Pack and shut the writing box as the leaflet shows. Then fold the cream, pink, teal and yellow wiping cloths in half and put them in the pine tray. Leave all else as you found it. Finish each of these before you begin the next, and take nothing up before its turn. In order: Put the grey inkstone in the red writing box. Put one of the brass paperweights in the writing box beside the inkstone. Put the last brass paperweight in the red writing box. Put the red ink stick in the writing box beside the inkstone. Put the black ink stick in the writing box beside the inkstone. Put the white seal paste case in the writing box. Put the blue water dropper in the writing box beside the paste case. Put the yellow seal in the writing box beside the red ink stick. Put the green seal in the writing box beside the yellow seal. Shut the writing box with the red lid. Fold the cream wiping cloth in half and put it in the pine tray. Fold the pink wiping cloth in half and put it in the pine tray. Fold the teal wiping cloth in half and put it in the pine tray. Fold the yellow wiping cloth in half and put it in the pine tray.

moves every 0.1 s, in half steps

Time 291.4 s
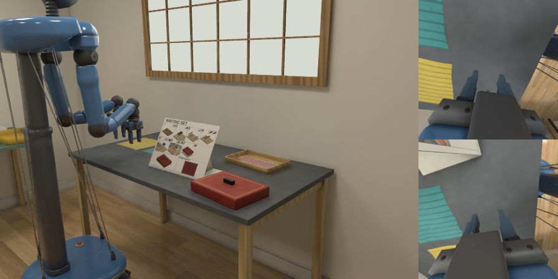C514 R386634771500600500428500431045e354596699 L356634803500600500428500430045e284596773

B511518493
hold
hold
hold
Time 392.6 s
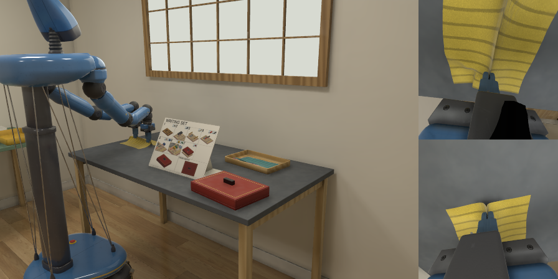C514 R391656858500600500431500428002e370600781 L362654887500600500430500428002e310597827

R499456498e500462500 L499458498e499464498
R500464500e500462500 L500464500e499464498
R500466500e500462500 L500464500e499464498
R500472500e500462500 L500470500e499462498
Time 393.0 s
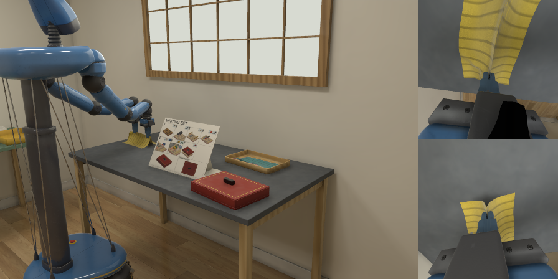C514 R391647859500600500431500428002e370592781 L362646887500600500430500428002e310589827

R499486498e500472500 Le500472500
hold
hold
hold
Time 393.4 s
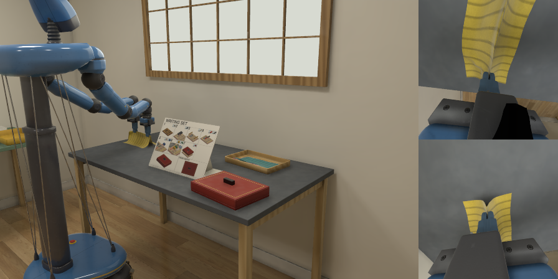C514 R391646858500600500431500428002e370588781 L362645887500600499430499428002e310586827

hold
R500498500
R500494500 L500492500
R500484500e500486500 L500484500e499488498
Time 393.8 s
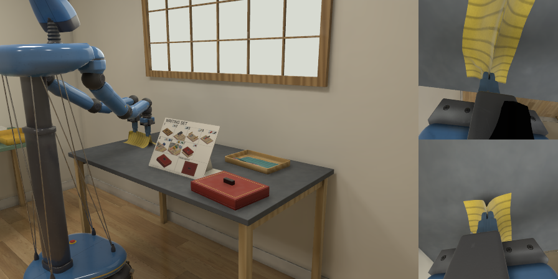C514 R391646858500600500431500428002e370588781 L362644887500600499430499428002e310585827

R500472500e500472500 L500474500e499474498
R500462500e500462500 L499462498e499466498
R499454498e500462500 L499454498e499464498
R499450498e500462500 L500452500e500462500
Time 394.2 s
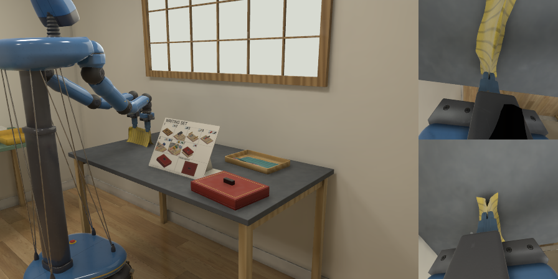C514 R391637859500600500431500428002e370581781 L362635887500600500430500428002e310579827

R499456498e500462500 L500456500e500462500
R500464500e500462500 L500462500e499464498
R500466500e500464500 L500464500e499466498
R500466500e500464500 L499468498e499466498
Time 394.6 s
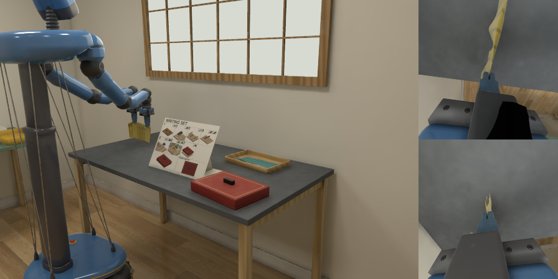C514 R391628859500600500431500428002e370573782 L362627887500600500430500428002e310571827

R499464498e500462500 L499464498e499464498
R499460498e500460500 L499460498e499462498
R499460498e500460500 L500460500e500460500
R500460500e500460500 L500460500e500462500
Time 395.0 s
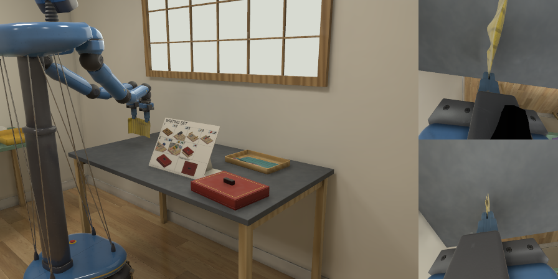C514 R391620858500600500431500428002e370564781 L362618887500600500430500428002e310562827

R500462500e500462500 L500462500e499464498
R500462500e500462500 L498462501e499464498
R499462498e500462500 L498462501e499464498
R499464498e500462500 L500462500e499462498
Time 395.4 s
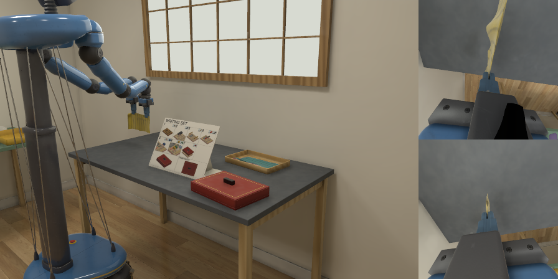C514 R391611858500600500431500428002e370556781 L362610887500600499430500428002e310554827

R499464498e500462500 L499464498e499462498
R500460500e500460500 L499460498e499462498
R500460500e500460500 L500460500e499462498
R500466500e502462499 L500466500e500462500
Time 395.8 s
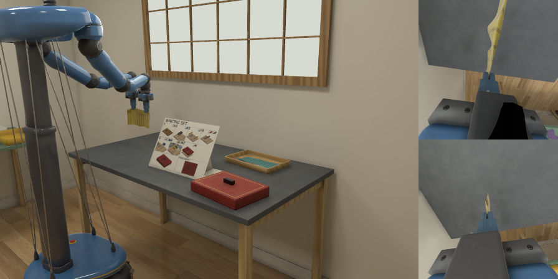C514 R391604858500600500431500428002e370547782 L362603887500600500430500428002e310545827

R499476498e502464499 L500476500e500464500
R500486500e502478499 L500488500e499478498
R500496500
hold
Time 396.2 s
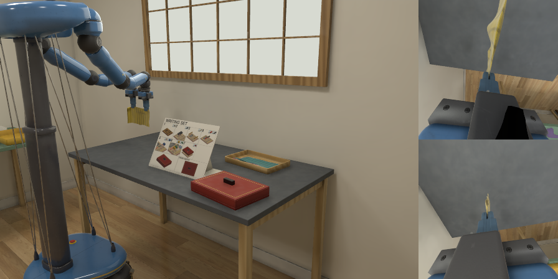C514 R391601858500600500431500428002e370543781 L362600887500600499430499428002e310540827

hold
hold
hold
R498498492500502500500 L496500491502502499500
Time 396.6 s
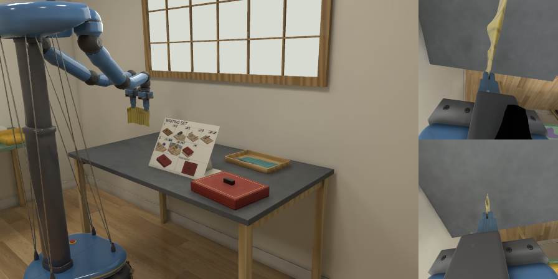C514 R391601858500600500431500428002e370543781 L362600887500600500430500428002e310540827

R494498483501504502500 L493506481
R487504469501500502500 L486512467500500500500
R484508457500496500500 L479510452500496500500
R478512446500496500500 L473512440500496500500
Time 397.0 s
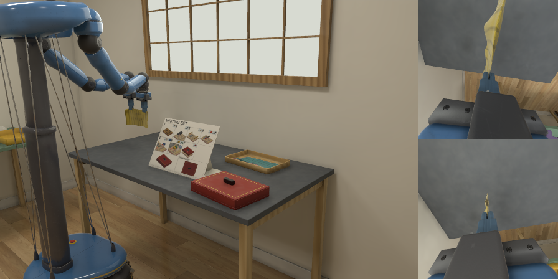C514 R388602852499600500431500428002e368550775 L359602880500600500431500428002e306549821

R475514439500496500500 L472514433500494500500
R476516436500494500500 L471516432498494501500
R477516438500494500500 L470516432498494501500
R477516438498494501500 L470518432500494500500
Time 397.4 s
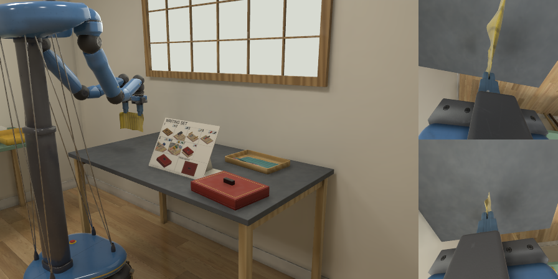C514 R382606837500600501434500425002e364562762 L352606864500600500434500425002e298562809

R477516438497494499500 L471518432500494500500
R475516439499494498500 L471516432498494501500
R474516437500494500500 L470516432498494501500
R475516439498494501500 L470516432500494500500
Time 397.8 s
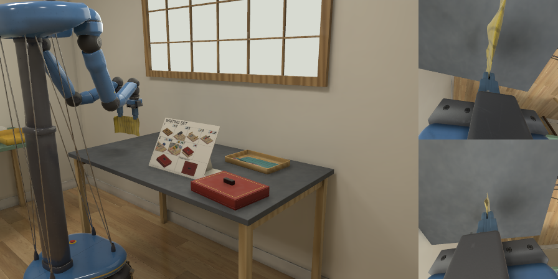C514 R377610823500600501437500422002e360570749 L346610849501600500438500422002e290570797

R475514439498494501500 L471516432500496500500
R477516438500494500500 L471516432500496500500
R477516438500494500500 L471516432500494500500
R475516439500494500500 L471516432498494501500
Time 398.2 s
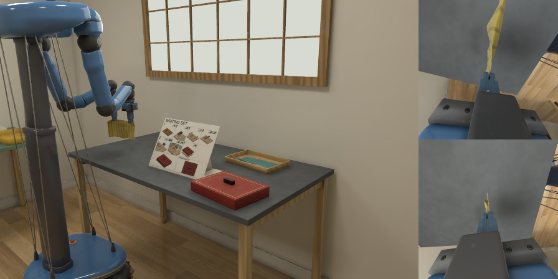C514 R372613810500600500441500419002e356575736 L339613833501600501441501419002e280576786

R475516439500494500500 L471516434498494501500
R478514444498494501500 L473516440500494500500
R482512453498496501500 L479514448500496500500
R487508469 L484508463500496500500
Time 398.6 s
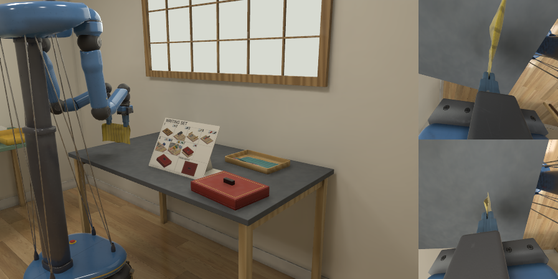C514 R367616798500600500444500417002e353578724 L334616821500600501444501417002e271578778

R493506481500498500500 L490504478
L497502493
L499502498498500501500
hold
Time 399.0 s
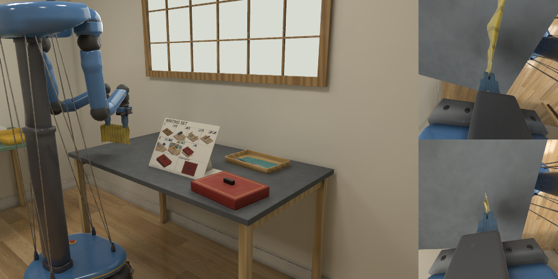C514 R367617797500600500445500417002e353578721 L333617819500600500445500417002e269579776

hold
hold
hold
hold
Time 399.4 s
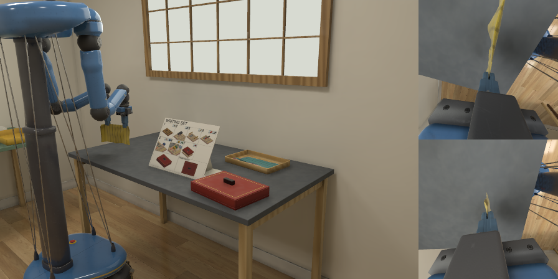C514 R367617797500600500445500417002e353578721 L333617819500600500445500417002e269579776

hold
hold
B500499500
B499498501
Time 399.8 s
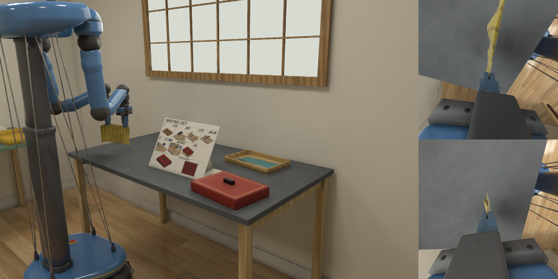C514 R367617797500600500445500417002e353578721 L333617819500600500445500417002e269579776

B497496501
B496494502
L501498497 B495492502
B494491503
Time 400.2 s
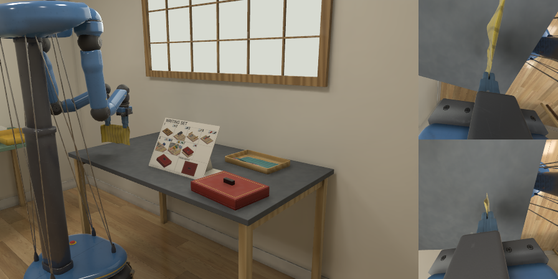C514 R368617794500600500445500416002e354578719 L334617816500600500445500416002e270579773

B493489503
B492487504
B491486505
B490485505
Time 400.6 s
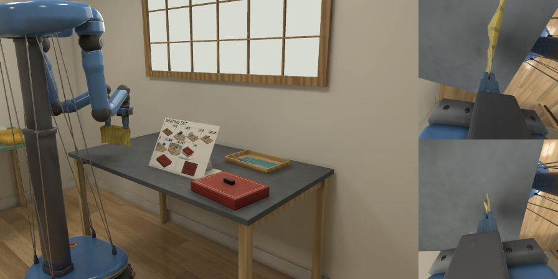C514 R369617789500600500446500416002e357578713 L336617810500600500446500416002e272579767

B489483505
B488481506
B487479507
B486477507
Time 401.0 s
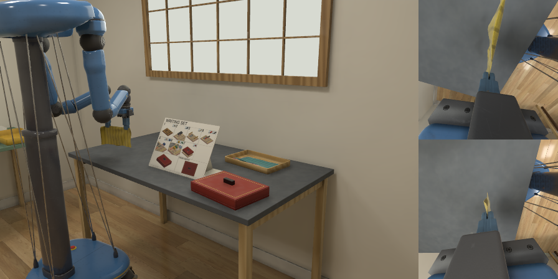C514 R372617781500600500448500415002e361578705 L338617802500600500448500415002e275579757

B485476507
B485475508
B484474508
B483472509
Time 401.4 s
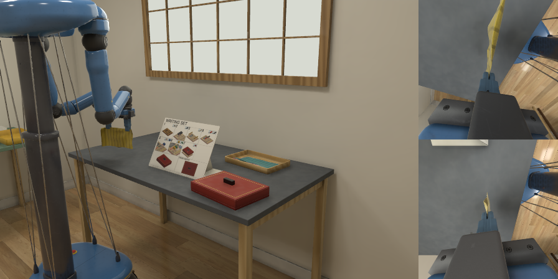C514 R377617771500600500450500413002e367578695 L342617790500600500450500413002e280579745

B481471509
B480469510
B480468510
B480466510
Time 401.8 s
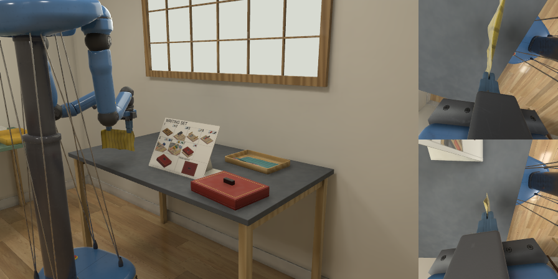C514 R382616758500600500453500412002e374578683 L347617777500600500453500412002e286579730

B479465511
B478464511
B477464511
B476463512
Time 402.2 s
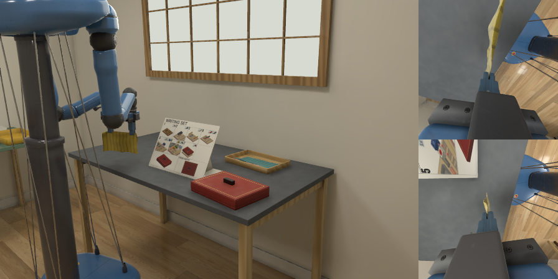C514 R389617744500600500456500410002e384578669 L353617762500600500456500410002e294579713

B476461513
B475460512
B475459512
B474458513
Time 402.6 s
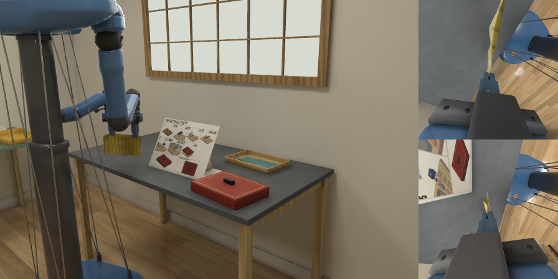C514 R396617730500600500459500409002e394578653 L359617747500600500459500409002e303579694

B474457514
B473457514
B473456513
B473456513
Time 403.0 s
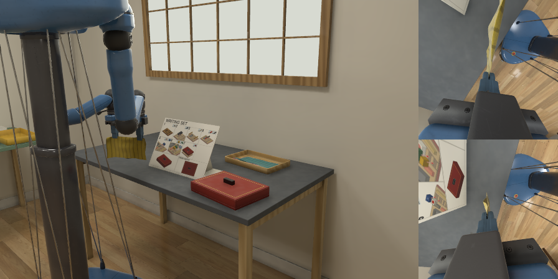C514 R407617712500600500463500407002e407578637 L369617727500600500463500407002e314579674

B473455514
B472455515
B471454515
B471454514
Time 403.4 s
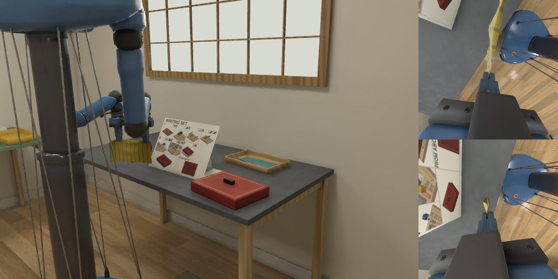C514 R417617696500600500467500406002e421578621 L379617709500600500467500406002e326579653

B471453514
B471453514
B471452515
B471453515
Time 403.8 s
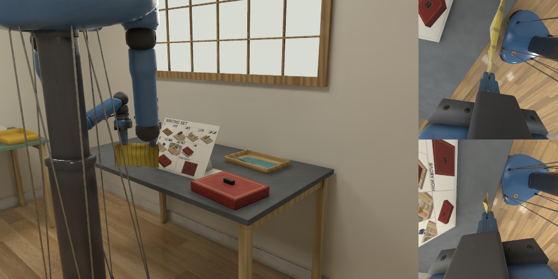C514 R429617679500600500472500404002e436578604 L391617690500600500472500404002e340579633

B471453515
B471453515
B471452515
B471453514
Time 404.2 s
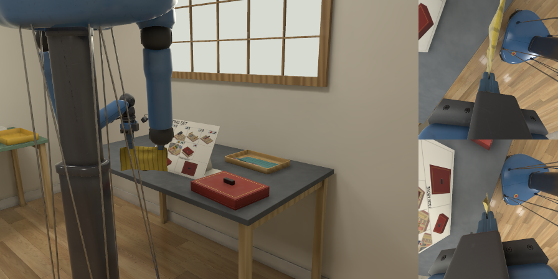C514 R442617663500600500476500403002e452578589 L403617672500600500476500403002e355579613

B471453514
B471453515
B471453515
B472454514
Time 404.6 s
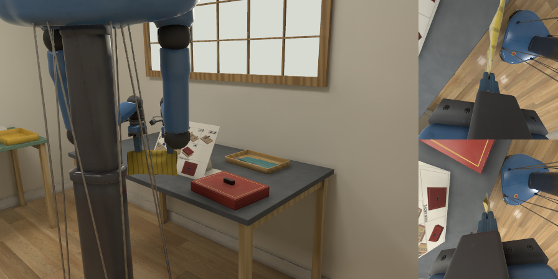C514 R455617647500600500480500402002e469578574 L416617655500600500480500402002e370579593

B472455514
B472456514
B472456514
B473456513
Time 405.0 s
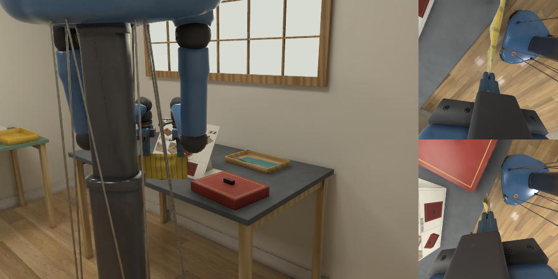C514 R468617633500600500485500401002e485578560 L428617639500600500485500401002e386579575

B474456513
B474457513
R500500500 B474458513
B475460513
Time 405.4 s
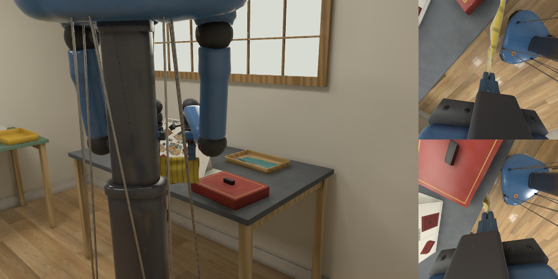C514 R481617620500600500489500401002e501578548 L442617625500600500489500401002e402579559

B476461513
B476461512
B476462512
B477463512
